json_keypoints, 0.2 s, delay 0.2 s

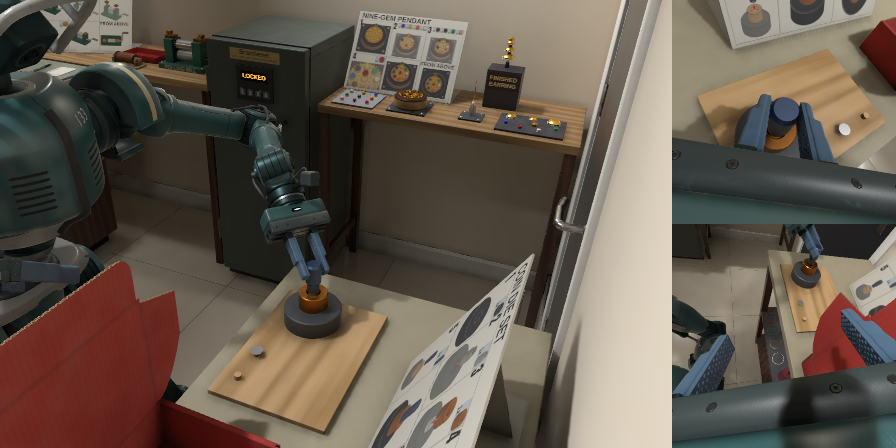R 300 -214 264, 27 81 -51, 91 -4 42, 110. L 505 142 121, 64 -51 -58, -62 -79 2, 27. Camera 865 -624 700, -34 80 -50, 92 40 3
{"right": {"points": [267.4, -312.1, 325.4, 241.1, -211.8, 236.6, 359.0, -216.9, 291.1]}, "left": {"points": [428.6, 203.8, 189.9, 490.3, 123.4, 121.3, 519.6, 160.7, 120.4]}}

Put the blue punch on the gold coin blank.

{"right": {"points": [267.2, -312.2, 325.4, 240.9, -211.8, 236.7, 358.9, -217.0, 291.2]}, "left": {"points": [428.6, 203.8, 178.2, 493.1, 126.9, 109.6, 516.9, 157.3, 108.9]}}
